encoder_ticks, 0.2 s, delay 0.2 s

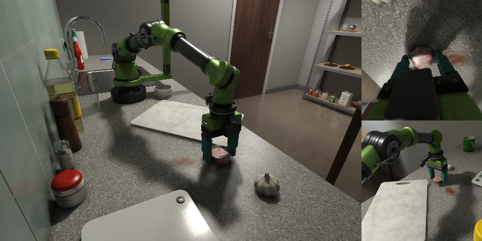R joints -9 67 8 43 -32 80 -8, 597 124 21, 6 0 -100, 0 -100 0, 72. Camera 978 -173 372, -80 37 -46, 42 91 0
1945,2806,2139,2535,1689,2960,1962,72

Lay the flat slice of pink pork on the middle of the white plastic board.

1945,2811,2140,2539,1692,2947,1969,32
